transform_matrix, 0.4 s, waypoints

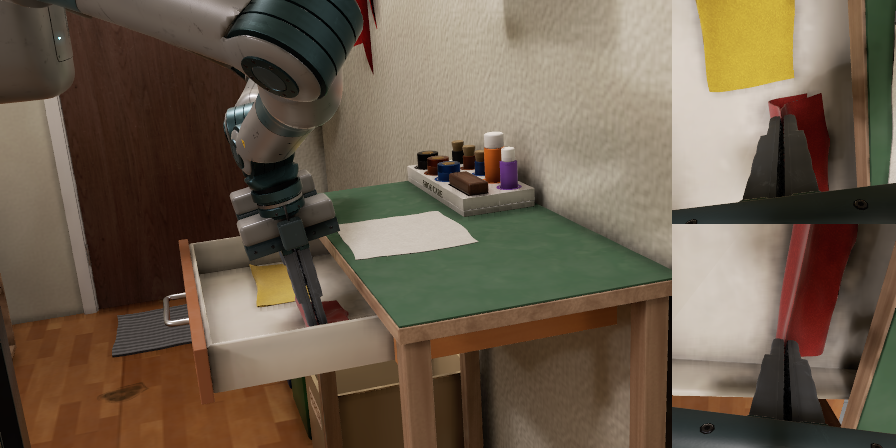R 424 -200 741, 18 0 -98, 98 2 18, 2. L 429 -25 741, 18 0 -98, 98 1 18, 2. Base. Camera 269 -1246 1176, 18 95 -27, 97 -21 -9
right matrix: -0.018 0.984 0.177 0.424 1.000 0.018 0.000 -0.200 -0.003 0.177 -0.984 0.741; gripper: 0.002
left matrix: -0.008 0.984 0.180 0.429 1.000 0.008 0.003 -0.025 0.001 0.180 -0.984 0.741; gripper: 0.002
base: 0.000 0.000 0.000

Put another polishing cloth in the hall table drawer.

right matrix: -0.018 0.977 0.214 0.388 1.000 0.017 0.005 -0.201 0.001 0.214 -0.977 0.711; gripper: 0.000
left matrix: -0.007 0.977 0.214 0.394 1.000 0.006 0.003 -0.025 0.002 0.214 -0.977 0.711; gripper: 0.003
